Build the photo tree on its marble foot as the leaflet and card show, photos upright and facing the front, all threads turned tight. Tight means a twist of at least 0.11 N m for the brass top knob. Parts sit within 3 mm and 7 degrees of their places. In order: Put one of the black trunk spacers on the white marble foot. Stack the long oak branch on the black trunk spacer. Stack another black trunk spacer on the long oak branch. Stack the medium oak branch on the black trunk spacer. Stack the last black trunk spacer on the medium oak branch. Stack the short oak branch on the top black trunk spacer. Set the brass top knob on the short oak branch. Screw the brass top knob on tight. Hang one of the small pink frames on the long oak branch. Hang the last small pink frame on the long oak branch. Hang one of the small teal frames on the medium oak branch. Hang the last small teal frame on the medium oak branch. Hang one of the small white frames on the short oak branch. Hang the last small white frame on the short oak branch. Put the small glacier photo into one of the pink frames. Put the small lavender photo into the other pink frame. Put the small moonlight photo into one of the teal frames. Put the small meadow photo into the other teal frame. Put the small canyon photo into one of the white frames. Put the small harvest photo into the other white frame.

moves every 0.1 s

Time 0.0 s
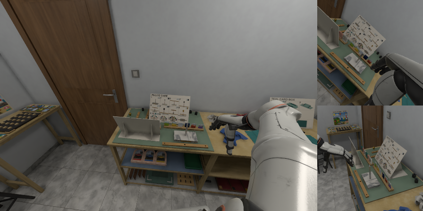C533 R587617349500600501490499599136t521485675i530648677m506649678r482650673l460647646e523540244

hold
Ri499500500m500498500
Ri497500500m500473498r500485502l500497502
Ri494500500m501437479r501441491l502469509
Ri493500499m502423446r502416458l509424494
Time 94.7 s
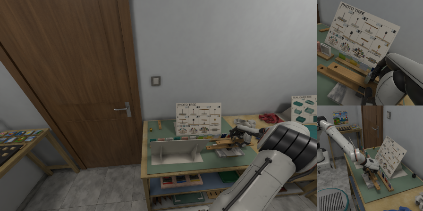C533 R644666382474596499488498599010t525544655i525585657m509565589r486561579l469559572e592566296

hold
R499502500
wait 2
R499501500t500508497i501492496
Rt499500500i500499500
R499500500t500499500i500501500
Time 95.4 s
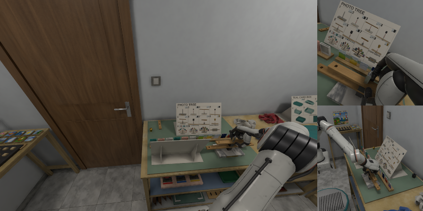C533 R644666383474597499488498599011t525542655i525585657m509565589r486561579l469559572e592566296

Rt500499500i500502500
Rt501498500i500502500
Rt500498500i499503500
R499496499t499492502i499510500m500498506r500498505l501498505
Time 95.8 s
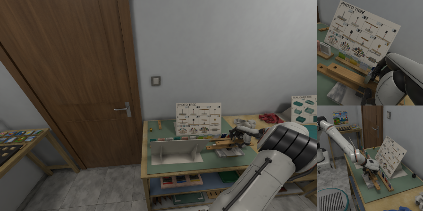C533 R644667382474597499488498599015t526540655i525589657m509564589r486561580l469559572e592566296

R501492499t498492501m500497510l500498504
R503487500t498496500m500497511r500497510l501498508
R503485500t499501499m500500509
R501490499m500501506r500500505l501499503
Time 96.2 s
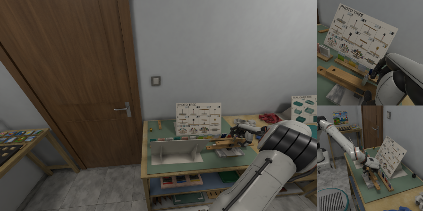C533 R645662383474597499488498599023t524535655i524597657m509562602r486557590l470556581e592565296

Rm500501504r500500503l500500502
Rr500500503l500500502
Rl500500502
Rr500499502l501500502
hold
R498499500l501499502
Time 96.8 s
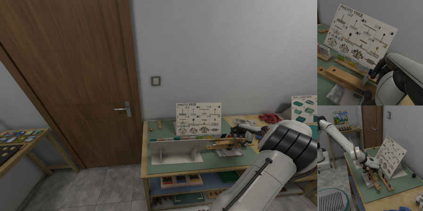C533 R645662382474597499488498599023t524536655i524597657m509562605r486557594l470556584e592565295

hold
R498499499l500500501
hold
hold
hold
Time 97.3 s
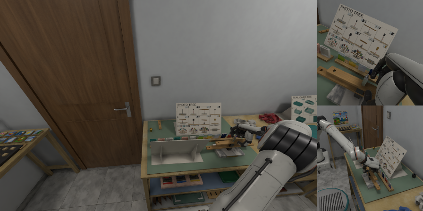C533 R645662382474597499488498599023t524536655i524597657m509562605r486557594l470556585e591565295

R500495500
R501492500
R500493499
R499497499
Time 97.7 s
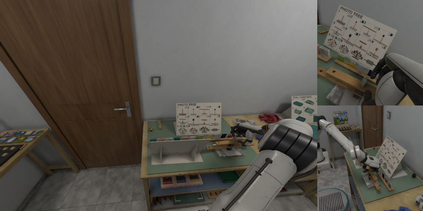C533 R645660383474597499488498599023t524536655i524597657m509562605r486557594l470556585e591565295

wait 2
Rt500499501i499502502
Rt500492511i497512513
Rt500477521i496531521
Rt499461519i498542516
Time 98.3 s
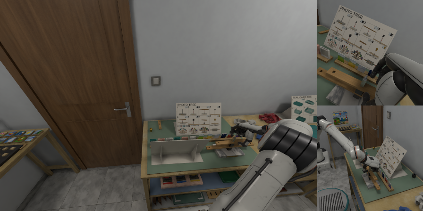C533 R645660383474597499488498599040t524526667i521613672m509562605r486557594l470556585e591565295

Rt500460509i501534505
Rt498473500i502514499
Ri501506498
Rt498496499
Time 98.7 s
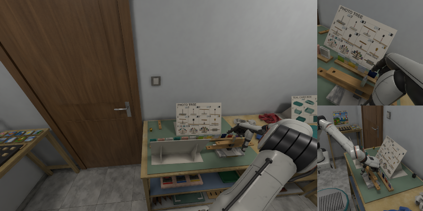C533 R645660383474597499488498599096t522485676i522643678m509562605r486557594l470556585e591565295

hold
Rt500502501i500501500
R499493499t500508501i500494500
R499485499t500514501i500489500
